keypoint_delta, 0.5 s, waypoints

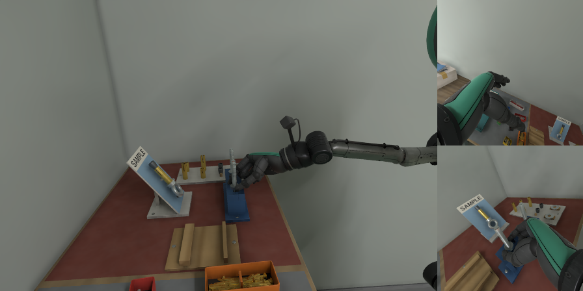R 21 320 618, -77 54 -35, -42 0 91, 14, tips 15 26 124, 15 66 125, 6 45 63, -10 43 56, -22 42 51. L 128 -171 146, -53 60 60, 78 8 62, 96, tips 15 12 123, 21 -106 124, 4 -106 125, -13 -107 122, -28 -104 102. Base. Camera 398, -2 33 94, 100 7 0

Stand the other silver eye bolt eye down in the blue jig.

R507493504507501483493501516t500487500i500517499m500500506r500499503l500499503 L500500500 B500500500
